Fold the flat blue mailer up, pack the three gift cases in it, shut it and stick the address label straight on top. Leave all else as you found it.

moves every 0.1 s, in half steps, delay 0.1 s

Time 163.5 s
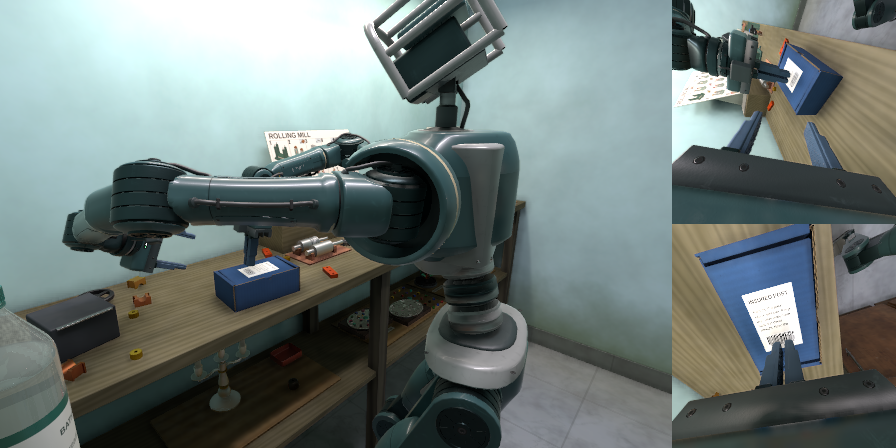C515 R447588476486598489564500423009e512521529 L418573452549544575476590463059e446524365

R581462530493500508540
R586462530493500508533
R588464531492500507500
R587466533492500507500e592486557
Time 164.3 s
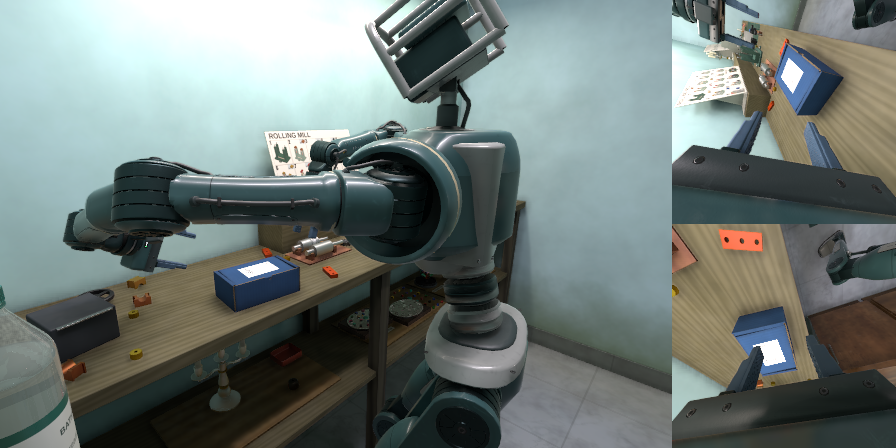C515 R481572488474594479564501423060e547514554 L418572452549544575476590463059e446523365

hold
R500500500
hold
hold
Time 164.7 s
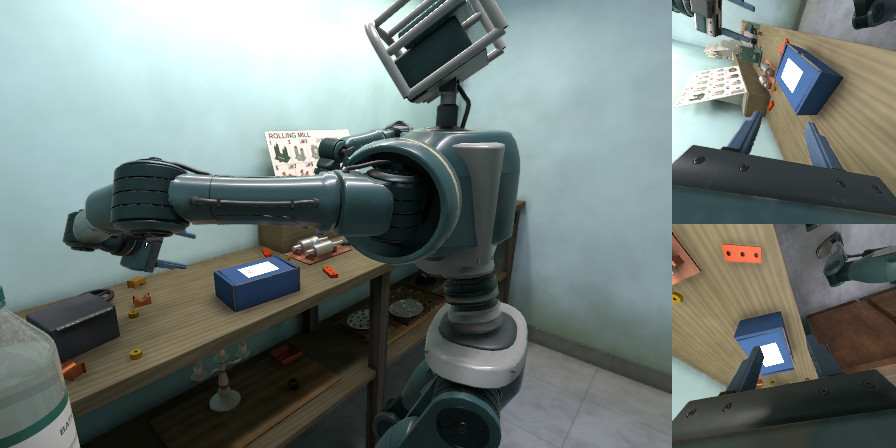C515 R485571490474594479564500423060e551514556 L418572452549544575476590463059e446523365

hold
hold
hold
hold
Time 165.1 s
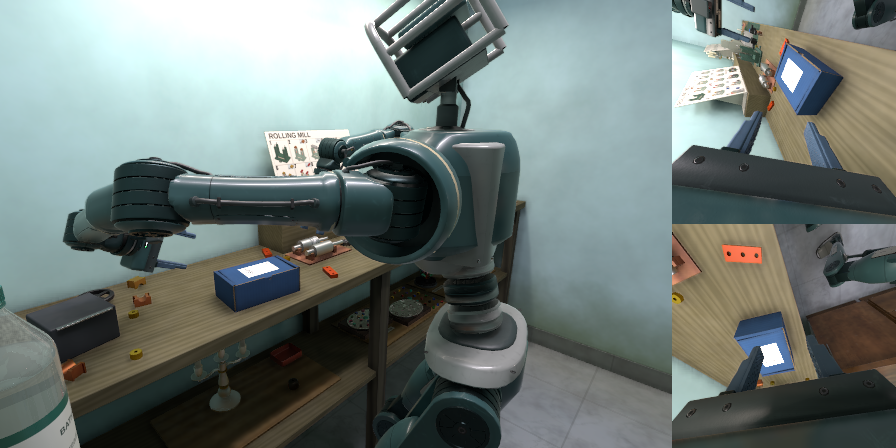C515 R485571490474594479564500423060e551514556 L418572452549544575476590463059e446523365

hold
hold
hold
hold
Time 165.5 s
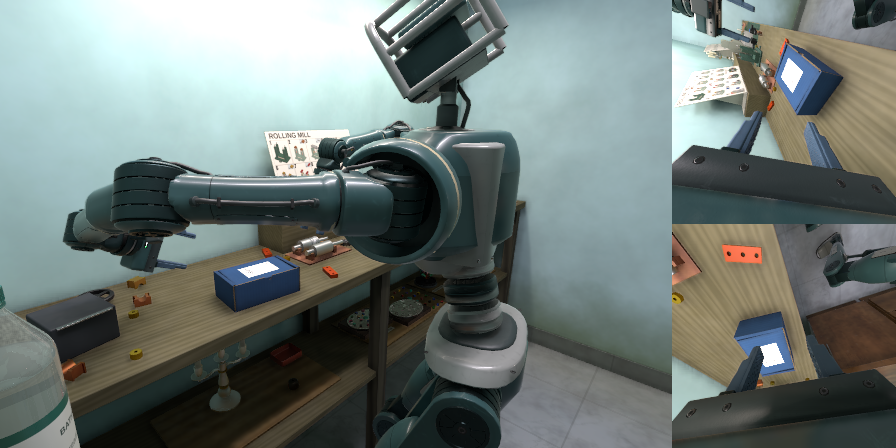C515 R485571490474594479564500423060e551514556 L418572452549544575476590463059e446523365

done
